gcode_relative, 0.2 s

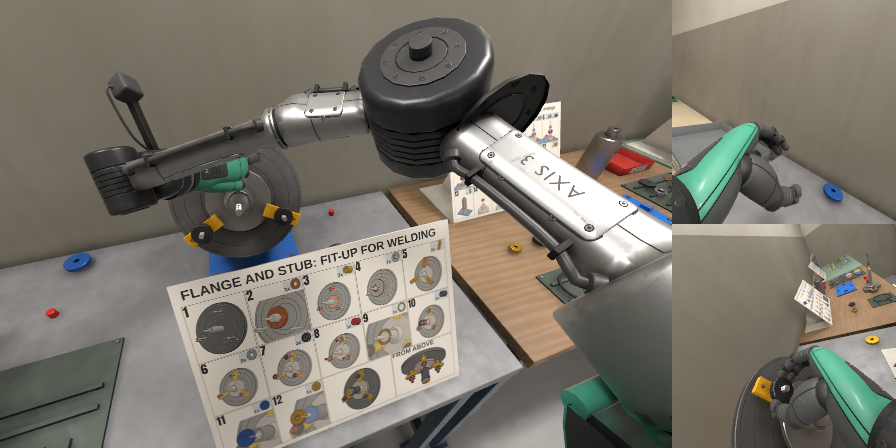R 612 12 307, 91 2 -42, -1 -100 -6, 32, tips 15 26 124, 24 71 125, 6 74 125, -10 40 63, -21 39 57. L 535 501 164, 83 -24 -51, -47 -80 -38, 52, tips 16 -13 124, 24 -80 125, 6 -81 125, -10 -40 66, -21 -39 60. Base. Head -18 40. Camera 93 -27 565, 71 -24 -66, -31 -95 1

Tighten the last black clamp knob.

T1 G91 G1 X0.2 Y-1.9 Z-0.1 A20.5 B2.4 C-9.6 S16.4
T1 M100 (thumb) 0.4 4.6 -0.9
T1 M100 (index) -0.9 -4.3 -1.3
T1 M100 (middle) 0.2 -5.0 -0.5
T1 M100 (ring) 0.1 -0.1 -2.8
T1 M100 (little) 0.5 0.5 -0.9
T2 G91 G1 X0.0 Y0.0 Z0.0 A0.0 B0.0 C0.0 S52.3
